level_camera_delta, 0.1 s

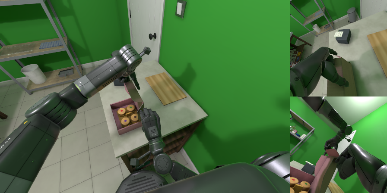R -16 459 303, -29 32 90, -10 -95 31, 0, tips 21 44 80, 17 48 125, 6 44 74, -10 40 66, -22 38 60. L -75 428 473, 21 98 -1, 67 -15 -73, 72, tips 15 13 123, 15 -106 123, 6 -44 74, -10 -40 66, -22 -39 60. Base. Head -15 49. Camera 648, 0 75 66, 100 0 0

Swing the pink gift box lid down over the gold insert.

R495500513500501500500t500500500i500500499m500500500r500500500l500500500 L507513489500500500499i500500500m500500500r500500499l500500500 B500500500
